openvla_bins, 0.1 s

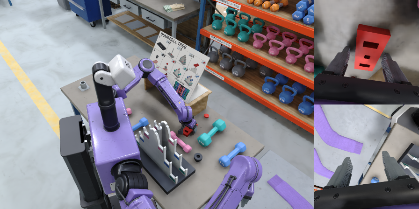R 273 348 890, 1 72 69, -97 -17 19, 66. L 203 145 1520, 25 47 85, -77 -44 47, 70. Base. Camera 1181, -1 -72 -70

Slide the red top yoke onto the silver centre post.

128 128 128 128 128 128 179 128 128 128 128 128 128 86 128 128 128
